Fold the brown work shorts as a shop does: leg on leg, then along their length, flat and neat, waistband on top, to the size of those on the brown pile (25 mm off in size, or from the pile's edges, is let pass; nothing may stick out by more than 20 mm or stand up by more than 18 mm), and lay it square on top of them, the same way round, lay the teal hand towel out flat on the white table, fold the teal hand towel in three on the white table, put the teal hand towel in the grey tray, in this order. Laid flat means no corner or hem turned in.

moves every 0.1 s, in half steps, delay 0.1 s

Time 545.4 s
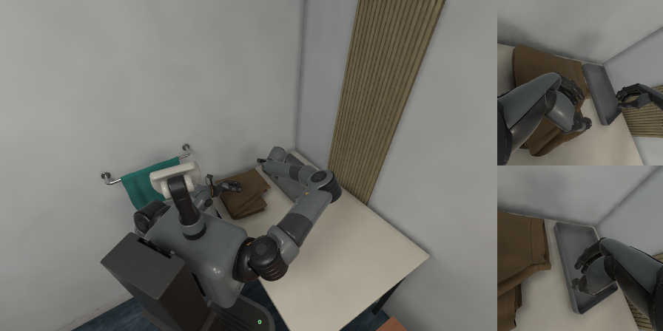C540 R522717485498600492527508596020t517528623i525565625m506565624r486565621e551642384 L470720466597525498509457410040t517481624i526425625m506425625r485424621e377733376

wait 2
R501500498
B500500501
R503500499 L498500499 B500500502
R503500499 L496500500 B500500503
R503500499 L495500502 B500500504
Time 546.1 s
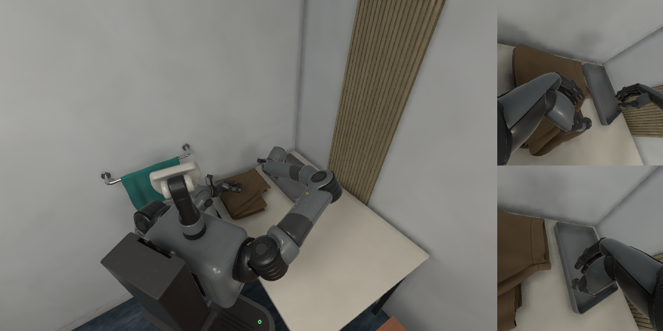C540 R522718485498600492526508596020t517528623i525565625m506565624r486565621e551642384 L470720466597525498509457410040t517481624i526425625m506425625r485424621e376732375

R504500497 L495500502500498500500 B499500505
R506500497499502502500 L496500500 B499500507
R509498496 L496498500 B500500507
R512498495500502500500 B500500507
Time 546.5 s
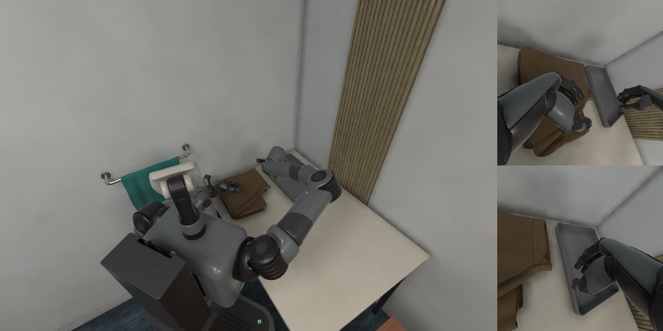C540 R521717485498600492525509596020t517528623i525565625m506565624r486565621e551642385 L467720466597525500512457411040t517481624i526425625m506425625r485424621e375732373

R515502494 L499500502 B499500508
R515502492500504500500 L498500499 B499500510
R515498492 L494498499500498500500 B499500510
R518498492500504500500 B499500511
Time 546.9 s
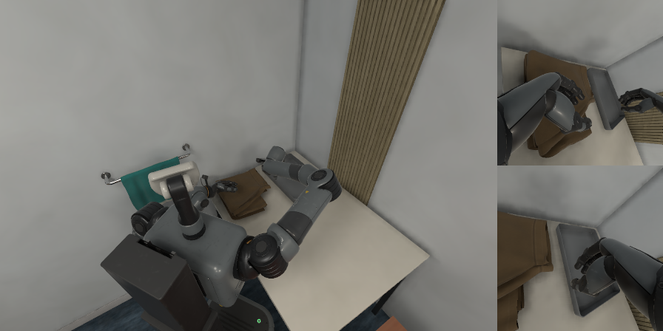C540 R520717486498600492525509596020t517528623i525565625m506565624r486565621e551642386 L463720467597525503514457411040t517481624i526425625m506425625r485424621e374732371

R521500491500504500500 L497500501 B499500512
R524500490500504500500e507492490 B499500513
R524500490500504500500 L497500501 B499500513
R525498488500506500500 L496500500 B499500514
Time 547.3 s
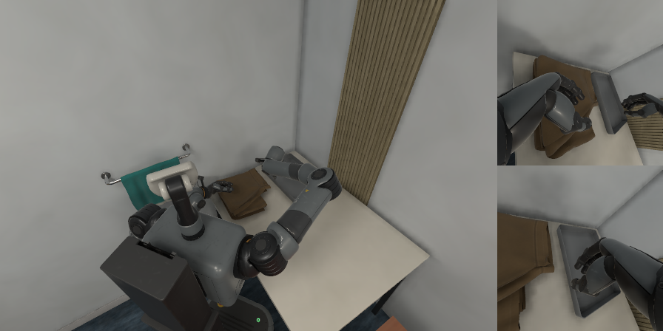C540 R519717487498600492524509597020t517528623i525565625m506565624r486565621e551641387 L457720467597525507518457412040t517481624i526425625m506425625r485424621e373732368

R528500486498506499500 B499500515
R527500488500504500500 L498500499500498500500 B499500516
R530500487500506500500 L496500500 B499500516
R533500486500506500500 B499500517
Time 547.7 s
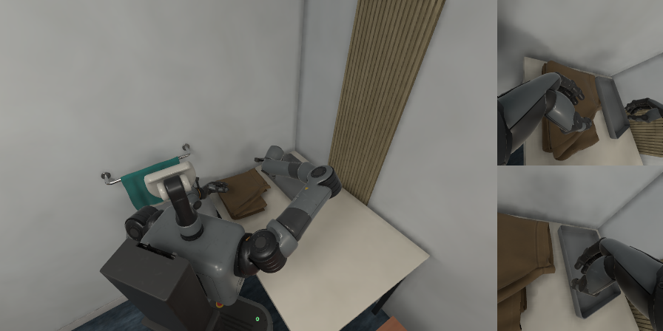C540 R518717487498600492523509597020t517528623i525565625m506565624r486565621e552641388 L450720467596525513523457413040t517481624i526425625m506425625r485424621e371732363

R534500484500506500500 L496500500 B499500518
R534500484500506500500 B498500519
R535500485500508500500 L497500501 B498500519
R538500484500508500500e512490482 L496500498500498500500 B499500520
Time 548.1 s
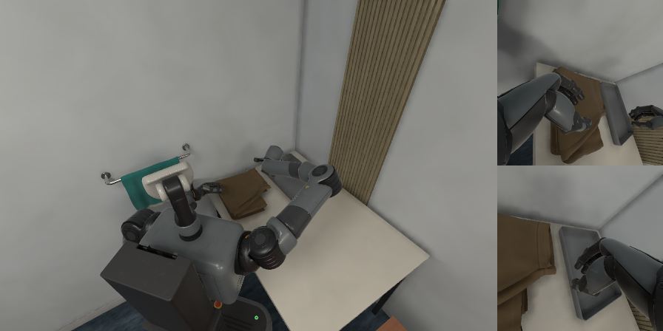C540 R517717487498600492523508597020t517528623i525565625m506565624r486565621e552641390 L442720467595525518528457414040t517481624i526425625m506425625r485424621e369732358

R541500483498508499500e514490478 L498500499 B499500520
R541498483500508500500e516494479 L499500502 B498500521
R540500481500506500500 L497500501 B498500521
R543498480500508500500 B498500522
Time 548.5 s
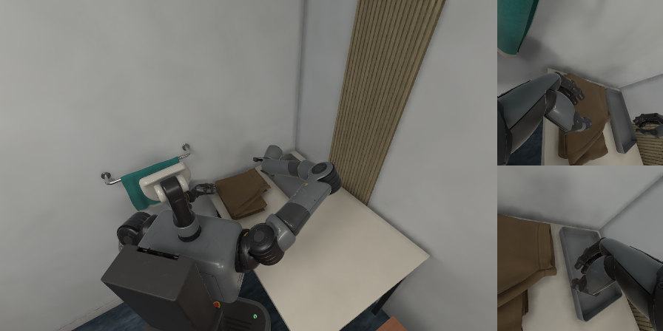C540 R516718488498600492523509597020t517528623i525565625m506565624r486565621e552639391 L433720466594525525533457416040t517481624i526425625m506425625r485424621e368732352

R544500481500508500500 L498500499 B498500523
R544500481500508500500 L498500499 B499500523
R545500479498508499500 B499500523
R548502478498510499500 L497500501 B498500523
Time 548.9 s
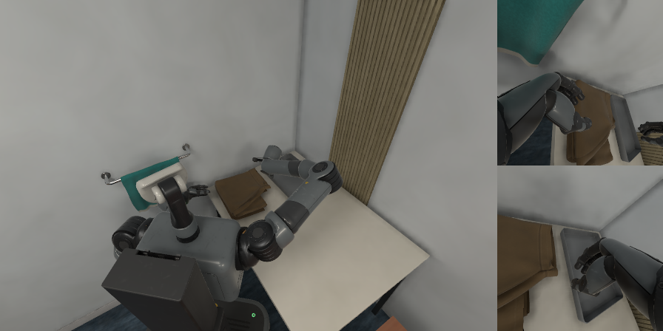C540 R515717488498600492522508597020t517528623i525565625m506565624r486565621e553639392 L424720464592525531539457419040t517481624i526425625m506425625r485424621e367732346

R548500478500510500500 B498500524
R548498478500508500500 L498498499 B498500524
R548500478500508500500e518494471 L498498499500498500500 B498500525
R550502479500510500500 B498500525
